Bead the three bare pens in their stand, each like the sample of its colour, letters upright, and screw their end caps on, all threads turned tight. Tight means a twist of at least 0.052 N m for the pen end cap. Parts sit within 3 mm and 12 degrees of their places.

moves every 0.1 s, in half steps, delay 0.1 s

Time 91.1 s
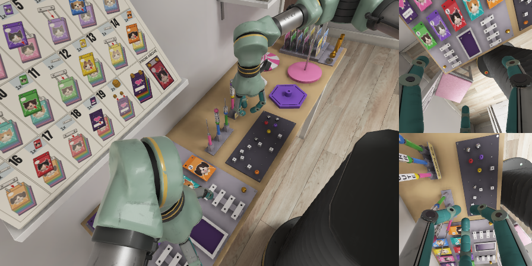C552 R522634372500600501521501402021t500481646i516509647m484509647e587570398 L476611276500600500561500579142t500582647i571459647m429459647e473558206

R544568472498550499500e516568506
R539568473498550499500
R537572474500550500500
R534572477500550500500
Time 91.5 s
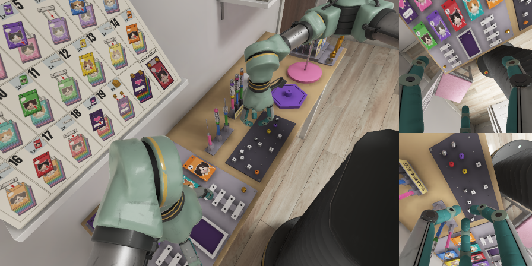C552 R528645367500600500494500400021t500481646i516509647m484509647e591580399 L476611276500600500561500579142t500582647i571459647m429459647e473558206

R528572480500550500500
R520566486500550500500
R514558491500550500500
R510548495500550500500
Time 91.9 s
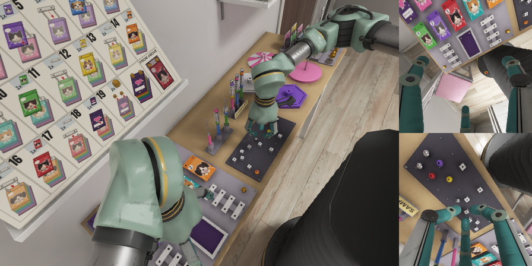C552 R532655364500600500471500404021t500481646i516509647m484509647e593590399 L476611276500600500561500579142t500582647i571459647m429459647e473558206

R505538497500550500500
R504528498500542500500
R503516500502528501500
hold
